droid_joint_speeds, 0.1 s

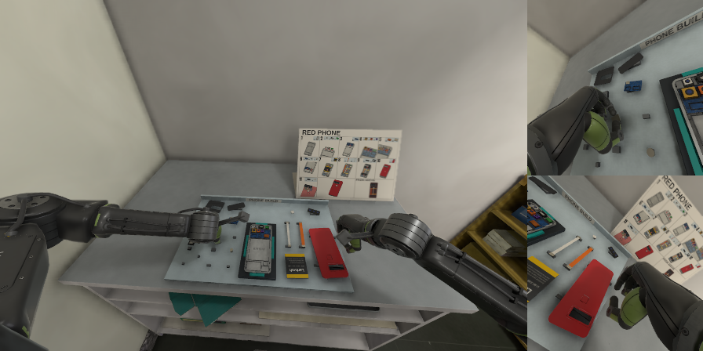R joints 34 56 -40 131 40 -82 48, 425 -214 71, 1 1 -100, 99 14 1, 5, tips 17 33 106, 18 61 108, 6 44 75, -10 40 66, -21 39 60. L joints 84 46 -109 120 38 -82 109, 455 193 14, 0 0 -100, -92 -40 0, 2, tips 17 -34 106, 18 -59 108, 6 -43 69, -10 -40 61, -22 -40 55. Torso joints 376. Base. Camera 108 6 558, 79 6 -61, 7 -100 0

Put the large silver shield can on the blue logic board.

[0.00, 0.00, 0.00, 0.00, 0.00, 0.00, 0.00, 0.95, 0.000, 0.000, 0.000, 0.000, 0.000, 0.000, 0.000, 0.000, 0.000, 0.000, 0.000, 0.000, 0.000, 0.000, 0.000, 0.02, 0.00, 0.03, 0.01, 0.04, -0.02, -0.03, 1.00, 0.000, 0.000, 0.000, 0.000, 0.000, 0.000, 0.000, 0.000, 0.000, 0.000, 0.000, 0.000, 0.000, 0.000, 0.000, 0.000, 0.000, 0.000, 0.00]
